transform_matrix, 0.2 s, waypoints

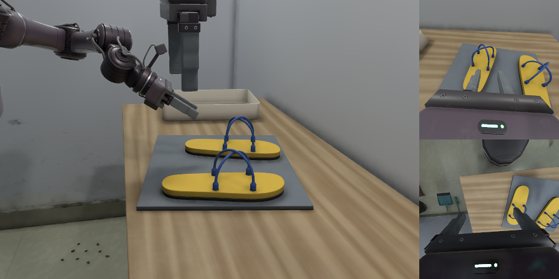R 462 -219 1122, 0 0 -100, 0 100 0, 110. L 542 140 959, 83 -10 -55, -11 -99 0, 38. Base. Camera 381 -739 1221, 21 91 -35, 97 -22 1
right matrix: -1.000 0.000 -0.001 0.462 0.000 1.000 0.001 -0.219 0.001 0.001 -1.000 1.122; gripper: 0.110
left matrix: 0.546 -0.113 0.830 0.542 -0.060 -0.994 -0.096 0.140 0.835 0.003 -0.550 0.959; gripper: 0.038
base: 0.000 0.000 0.000

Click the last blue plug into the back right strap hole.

right matrix: -1.000 0.000 -0.002 0.462 0.000 1.000 0.001 -0.219 0.002 0.001 -1.000 1.122
left matrix: 0.555 -0.104 0.825 0.536 -0.054 -0.995 -0.090 0.142 0.830 0.005 -0.557 0.972; gripper: 0.070
